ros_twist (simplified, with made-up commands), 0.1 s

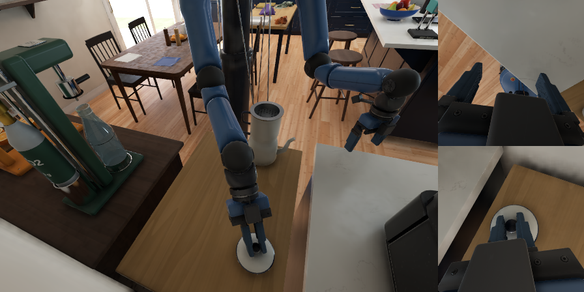R 796 -221 72, 70 0 -72, 0 -100 0, 20. L 573 249 78, 0 0 -100, 0 -100 0, 94. Base. Camera 943 -310 582, -70 11 -70, 22 97 -7

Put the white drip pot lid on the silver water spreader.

right_twist: {linear: {x: -0.007, y: -0.002, z: 0.130}, angular: {x: 0.00, y: 0.00, z: 0.00}}
right_gripper: {position: 0.000}
left_twist: {linear: {x: 0.000, y: 0.000, z: 0.000}, angular: {x: 0.00, y: 0.00, z: 0.00}}
left_gripper: {position: 0.094}
cmd_vel: {linear: {x: 0.000, y: 0.000}, angular: {z: 0.00}}
